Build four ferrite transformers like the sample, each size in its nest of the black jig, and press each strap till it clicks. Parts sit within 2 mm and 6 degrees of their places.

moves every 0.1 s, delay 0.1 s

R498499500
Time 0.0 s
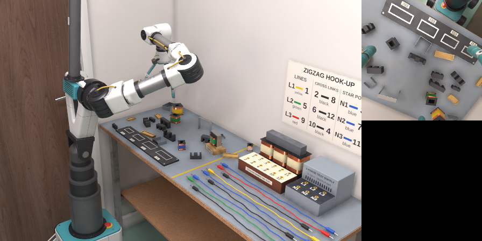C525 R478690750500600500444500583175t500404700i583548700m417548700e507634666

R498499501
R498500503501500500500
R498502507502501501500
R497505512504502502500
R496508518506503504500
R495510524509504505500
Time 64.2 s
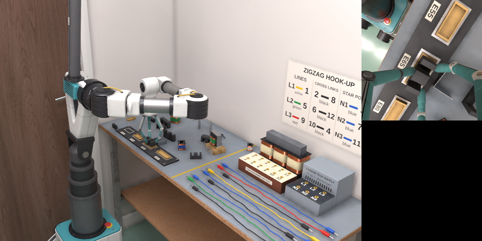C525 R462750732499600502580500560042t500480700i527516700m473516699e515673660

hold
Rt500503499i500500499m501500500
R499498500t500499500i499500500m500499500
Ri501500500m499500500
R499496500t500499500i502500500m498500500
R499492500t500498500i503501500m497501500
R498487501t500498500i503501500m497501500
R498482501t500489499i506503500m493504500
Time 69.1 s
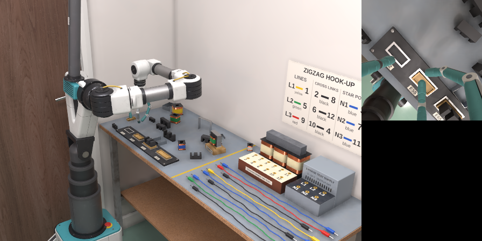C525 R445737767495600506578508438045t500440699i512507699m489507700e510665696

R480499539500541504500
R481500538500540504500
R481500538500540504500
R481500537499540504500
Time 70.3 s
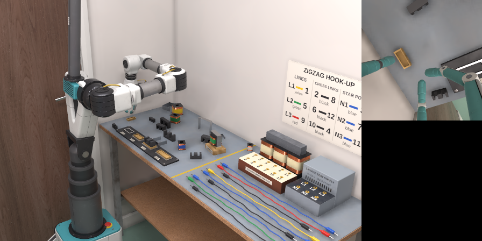C525 R428741804491599512456507410045t500440699i512507699m489507700e492667728

R488514524499529504500
R490517519499527504500
R492519515499525504500
R494519509499520504500
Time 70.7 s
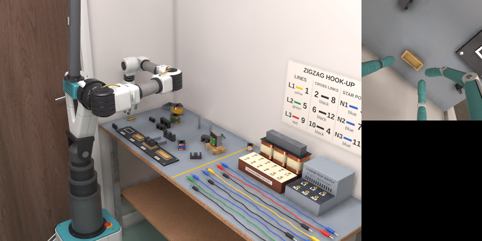C525 R425745810490599513432503426045t500440699i512507699m489507700e489670732

R497517505500515503500
R498511502500509501500
hold
R498501500
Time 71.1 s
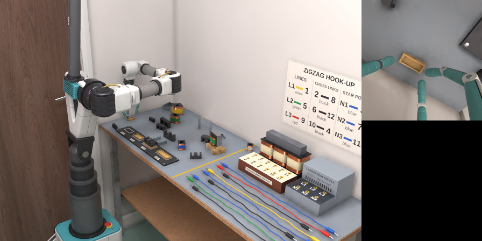C525 R424750812490598514421500439045t500440699i512507699m489507700e488673733

R498500500500500500500
hold
hold
R499505500
R499512500
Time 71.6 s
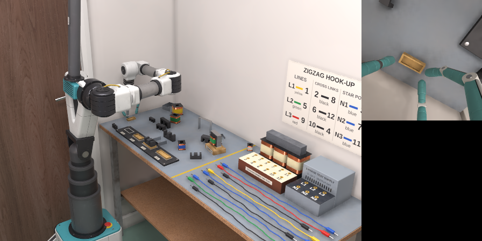C525 R424751812490598514421500439045t500440699i512507699m489507700e487674733

R499516500
R498516500
R498511500
hold
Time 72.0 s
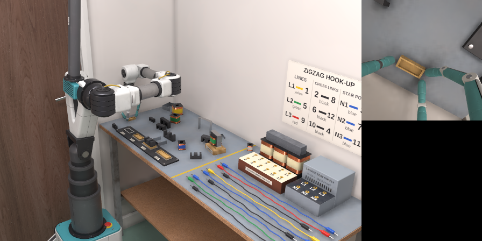C525 R424756812489598514421500439045t500440699i512507699m489507700e487676733

hold
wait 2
Rt500506500i498499500m502498500
hold
Rt500506500m503498500
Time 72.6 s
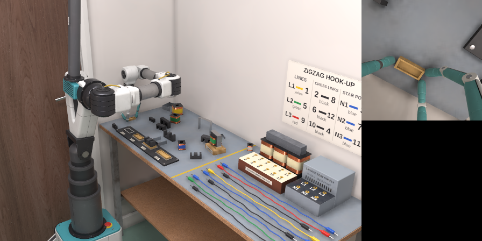C525 R424757812489598514421500439043t500441699i511506699m489506700e487677733

Rt500506500i498499500
Rt500506500m503498500
Rt500506500i499498501
Rt500506500i499497501m503496499
R499500500i498496500m503495498
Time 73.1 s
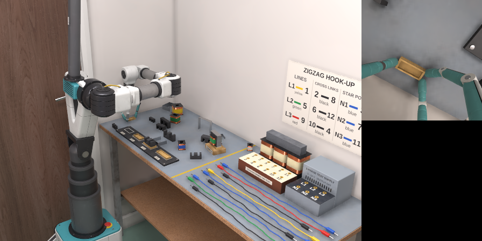C525 R424757812489598514421500439039t500446699i510507700m491507701e487677733

Ri497494498m503494498
hold
hold
hold
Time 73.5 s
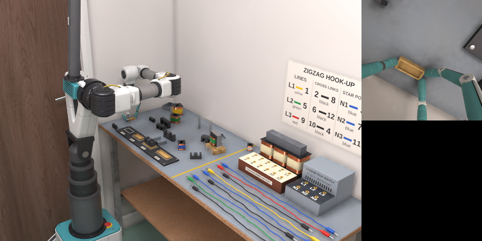C525 R424757812489598514421500439038t500446699i509506700m491506700e487677733

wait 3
R499499500
R499494500500498500500
R499488500499495500500
R500481497498489500500
R501478492498482500500
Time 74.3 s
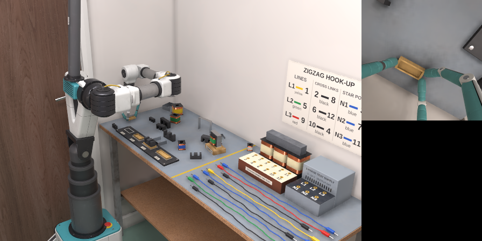C525 R424755812489599513423500436038t500445699i509505700m491505700e487676733

R503479486497477500500
R505481480497473500500
R507485475497471500500
R508488471497469500500
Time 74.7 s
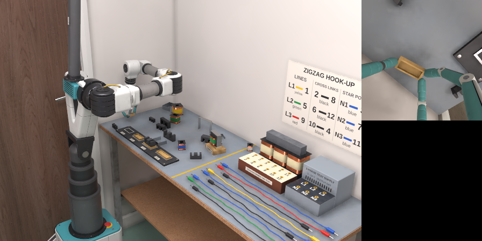C525 R425748805486599506445498416038t500445699i509505700m491505700e490673731

R508492467497467501500
R509494465497465502500
R509497463497463503500
R510498462497463504500
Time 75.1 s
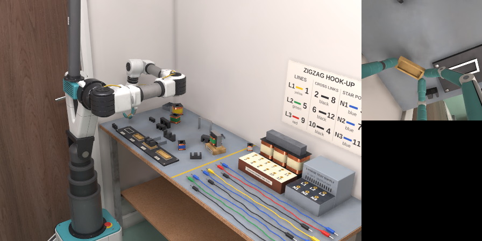C525 R428746794484599497481494402038t500445699i509505700m491505700e494674725

R510499462497463505500
R510500463497464506500
R509502465498465506500
R509503466498467507500
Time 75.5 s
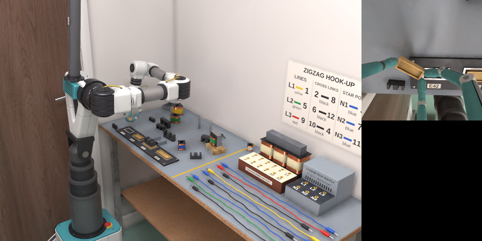C525 R432746781481597487523492403038t500445699i509505700m491505700e499677718

R508504469498469507500
R507505472499472507500
R504508479499478505500
R502510486499485504500
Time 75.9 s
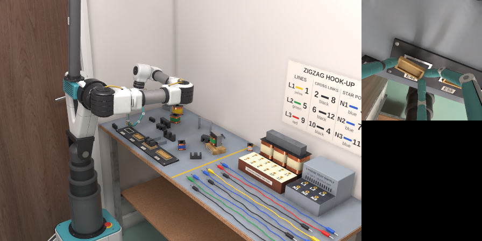C525 R434747771479596480551494414038t500445699i509505700m491505700e501679714

R501508493499492502500
hold
hold
hold
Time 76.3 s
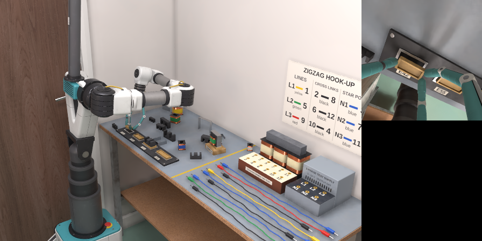C525 R435750768479595478559494420038t500445699i509505700m491505700e502682712

hold
R498501501
R497503501499499500500
R497505501
R497506501
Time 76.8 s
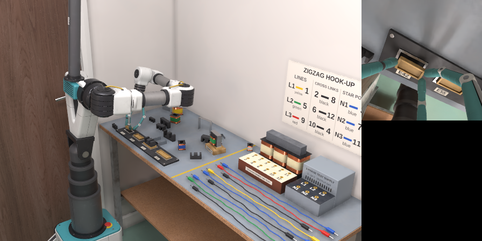C525 R435750769479595477560494420038t500445699i509505700m491505700e502682713

R498505501
R498504500500500501500
R498503500
R499503500
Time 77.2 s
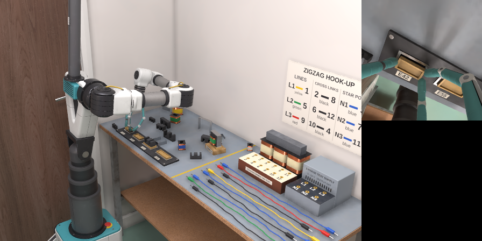C525 R434752769478595477560494420038t500445699i509505700m491505700e501683713

R499502501
R499501502
R499500503
R499500503501500499500
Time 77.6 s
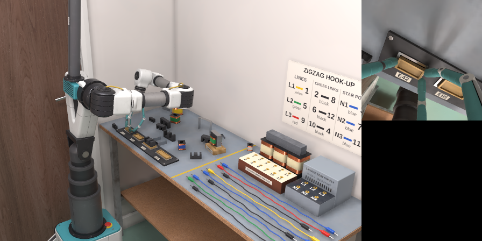C525 R434753769478595477560494420038t500445699i509505700m491505700e501684713

R498500501503500497500e502494498
R497501499507500495500
R497501497510500494500
R496502497510501494500
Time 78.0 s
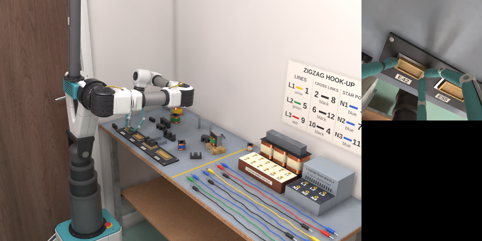C525 R434754769481596481560496420038t500446699i509506700m491505700e502682713

R497501497508501496500
R497501497
hold
Ri499498500
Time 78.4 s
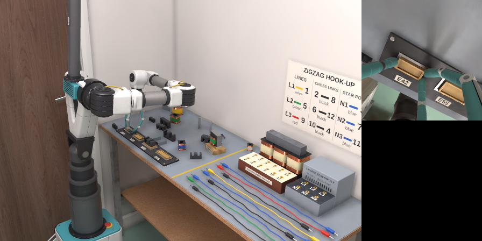C525 R434754769485598490559500419037t500445699i509505700m491505700e503681710

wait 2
Rt500503500i500499500m501498499
R499500500t500499500i500499500m500499500
R499499500i501500500m499500500
R499497500t500499500i502501500m498501500
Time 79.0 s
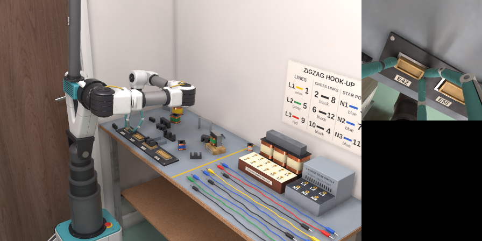C525 R434754769485598490559500419039t500444699i509505700m491506700e503681710

R499491500t500498500i503501500m498501500
R499485500t500497500i503501500m497501500
R499481500t500492500i510506500m490506500
R498481500t500488500i519511500m481511499
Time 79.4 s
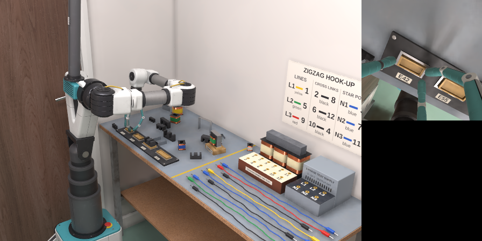C525 R434751769485598490559500419046t500441699i513507700m488507700e504680710

R498486500t500485500i526515500m475515499
Rt500484500i528517500m472516500
Rt500487500i523513500m477513500
Rt500494500i513508499
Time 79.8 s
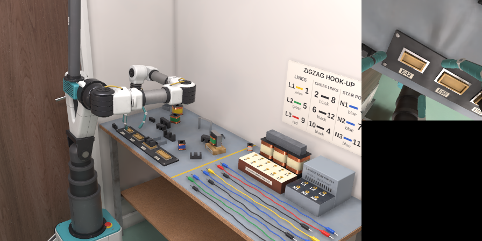C525 R434747769485598489559500419109t500420700i545526700m456526700e504677710

Rt500501500
Rt500504500
Rt500504500
Rt500504500
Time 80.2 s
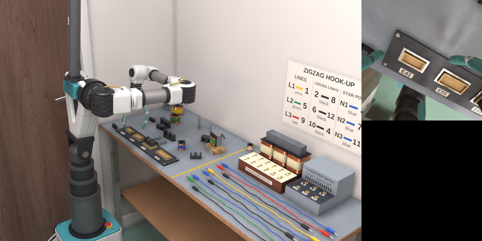C525 R434747769485598489559500419122t500421700i553531699m447531700e504677710

Rt500504500
Rt500504500
Rt500504500
Rt500504500
Rt500504500
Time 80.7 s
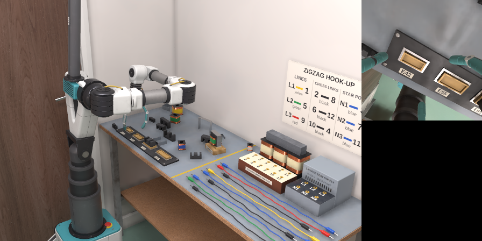C525 R434747769485598489559500419118t500427700i553531699m447531700e504677710

R500498500500501499500t500504500
R502492499499505499500t500504500
R506486498499510497500t500504500
R515483496499518496500t500504500
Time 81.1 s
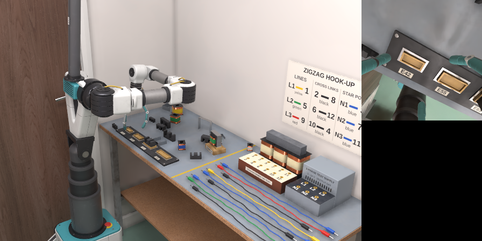C525 R434746768485598489557500418114t500432700i553531699m447531700e504677710

R524484493498524495500t500504500
R532488491498528495500t500504500
R537490490498531494500
R541493489499534494500
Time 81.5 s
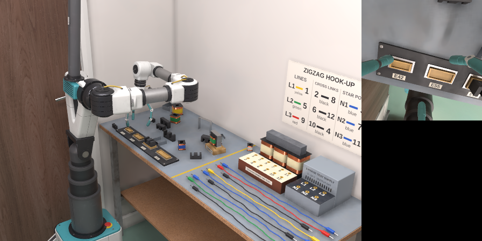C525 R443741766488599491533496406111t500437700i553531699m447531700e506672705

R544495488499536493500
R546497488499537493500
R547498488500538494500
R547499488500538494500
